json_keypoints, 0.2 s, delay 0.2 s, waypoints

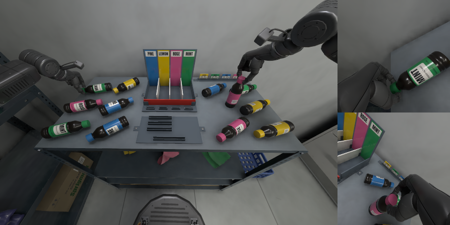R 553 -281 1047, 1 0 -100, 99 15 1, 13, tips 15 28 124, 15 66 125, 7 45 62, -10 42 56, -22 42 51. L 623 473 928, 3 1 -100, -95 -32 -3, 13, tips 15 -28 124, 15 -65 125, 6 -45 62, -10 -42 56, -22 -42 51. Base. Head 2 40. Camera 142 3 1291, 67 2 -74, 3 -100 0
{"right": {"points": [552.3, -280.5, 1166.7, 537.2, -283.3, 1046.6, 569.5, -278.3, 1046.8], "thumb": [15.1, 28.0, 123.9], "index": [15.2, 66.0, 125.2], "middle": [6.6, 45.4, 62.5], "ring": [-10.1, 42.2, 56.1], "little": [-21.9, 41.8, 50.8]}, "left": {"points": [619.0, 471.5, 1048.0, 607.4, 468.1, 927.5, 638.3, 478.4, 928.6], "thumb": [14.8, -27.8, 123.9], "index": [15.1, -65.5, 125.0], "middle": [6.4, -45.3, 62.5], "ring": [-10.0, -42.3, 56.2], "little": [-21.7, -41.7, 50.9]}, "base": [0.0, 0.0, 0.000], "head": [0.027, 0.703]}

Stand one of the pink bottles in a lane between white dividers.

{"right": {"points": [553.3, -280.2, 1164.5, 535.0, -283.1, 1044.5, 571.3, -277.3, 1044.4], "thumb": [15.1, 24.3, 124.2], "index": [15.2, 68.2, 125.2], "middle": [6.6, 44.6, 63.0], "ring": [-9.7, 41.1, 57.1], "little": [-21.2, 41.1, 51.5]}, "left": {"points": [623.4, 461.4, 1097.9, 617.9, 460.0, 977.6, 636.9, 466.1, 978.3], "thumb": [16.1, -44.4, 119.6], "index": [17.2, -49.5, 120.6], "middle": [6.4, -44.5, 63.0], "ring": [-10.5, -41.8, 56.7], "little": [-21.3, -41.8, 50.8]}, "base": [-0.4, 0.1, 0.000]}
